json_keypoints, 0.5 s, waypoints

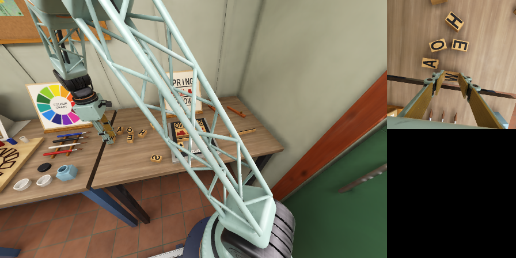R 739 332 42, 0 0 -100, -96 27 0, 49. Base. Head -29 43. Camera 52 169 584, 64 -36 -68, -49 -87 0
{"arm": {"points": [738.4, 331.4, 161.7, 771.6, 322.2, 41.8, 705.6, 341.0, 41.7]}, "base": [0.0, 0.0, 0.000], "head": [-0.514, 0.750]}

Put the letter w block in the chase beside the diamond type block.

{"arm": {"points": [728.6, 318.0, 214.6, 757.6, 309.7, 94.6, 699.1, 326.4, 94.7]}, "base": [0.0, 0.1, 0.000], "head": [-0.512, 0.751]}
